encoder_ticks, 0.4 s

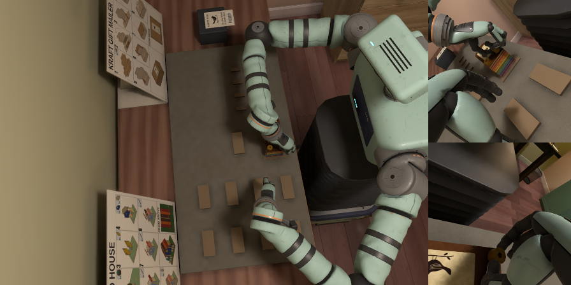R joints 89 35 -73 107 134 -85 -34, 346 28 72, 8 -6 -99, -80 59 -10, 7, tips 14 24 90, 15 52 92, 6 36 62. L joints 56 72 -36 113 -94 92 100, 424 203 114, 0 0 -100, 20 98 0, 71, tips 13 2 104, 18 -81 105, 3 -81 105. Torso joints 194. Base. Camera 561 431 1248, 1 -36 -93, -99 11 -5
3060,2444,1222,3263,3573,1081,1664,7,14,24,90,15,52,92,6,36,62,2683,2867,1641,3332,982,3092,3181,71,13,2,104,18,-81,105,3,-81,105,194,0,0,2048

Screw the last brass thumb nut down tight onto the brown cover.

3076,2544,1176,3428,3234,1325,2191,0,15,31,88,16,45,89,6,37,57,2684,2868,1642,3333,983,3094,3182,71,13,3,104,18,-81,105,3,-81,105,193,0,0,2048
